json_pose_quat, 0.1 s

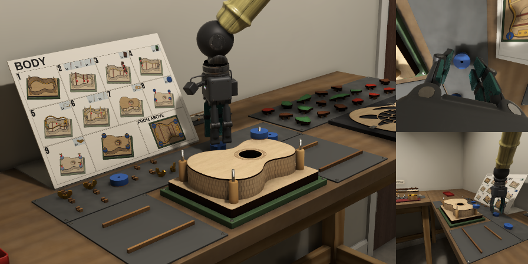R 748 -262 927, 0 0 -100, 75 -66 0, 47. Base. Camera -67 938 1437, 56 -76 -33, -82 -58 -4
{"arm": {"position": [0.748, -0.262, 0.927], "rotation": [0.001, -0.911, -0.412, -0.001], "gripper": 0.047}, "base": [0.000, 0.000, 0.000]}

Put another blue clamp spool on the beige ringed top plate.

{"arm": {"position": [0.748, -0.261, 0.915]}}
